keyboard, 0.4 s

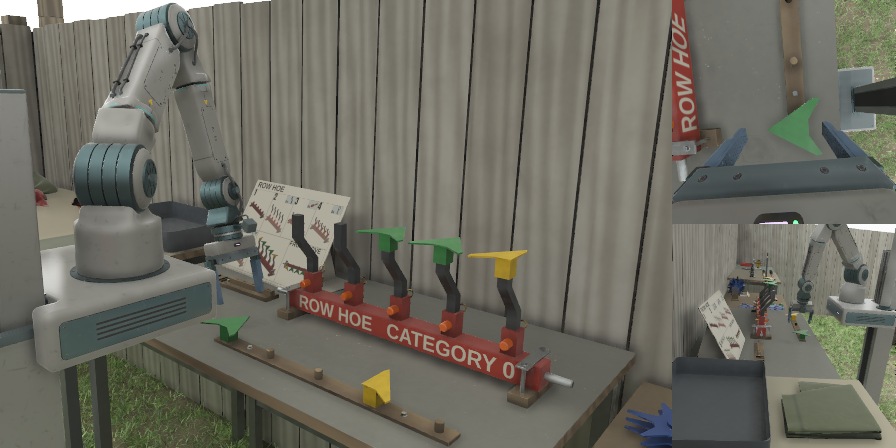R -205 440 1254, 20 96 -17, -65 0 -76, 107. Base. Camera 552, 0 22 98, 100 -2 0

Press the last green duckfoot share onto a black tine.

> a5 f22 s1
